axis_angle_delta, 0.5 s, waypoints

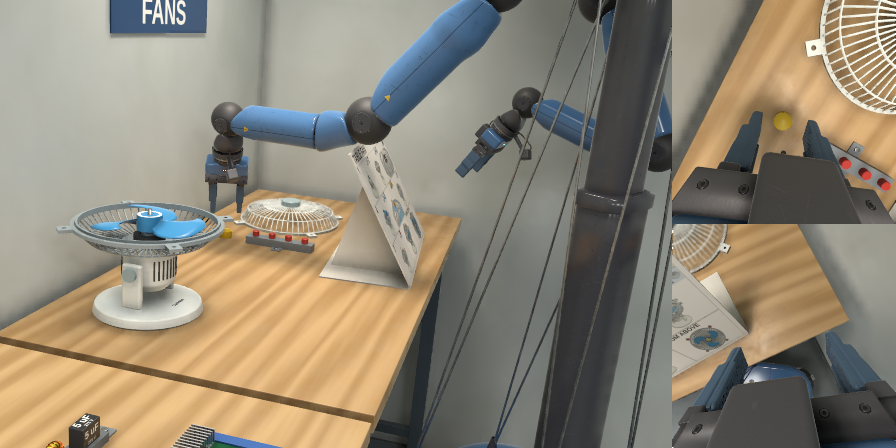R 335 -152 1026, 54 14 -83, 25 -97 0, 94. L 620 407 928, 24 -20 -95, -65 -76 0, 50. Base. Camera -727 1434 1376, 67 -69 -27, -70 -71 8

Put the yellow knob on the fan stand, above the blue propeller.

right position: 0.0 0.1 0.0
left position: -0.3 -0.1 -5.9; rotation: -0.45 -0.16 0.88 0.3
base: 0.0 0.0 0.0
